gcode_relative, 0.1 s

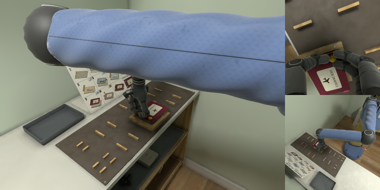R 592 -704 41, 1 0 -100, 74 -67 0, 7, tips 0 -19 158, 15 11 160, -15 11 160. Base. Camera 358 16 633, 24 -81 -53, -96 -29 0

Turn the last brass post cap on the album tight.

G91 G1 X0.4 Y-0.1 Z0.4 A0.1 B0.0 C-9.3 S0.0
M100 (middle) 0.0 -1.0 0.0
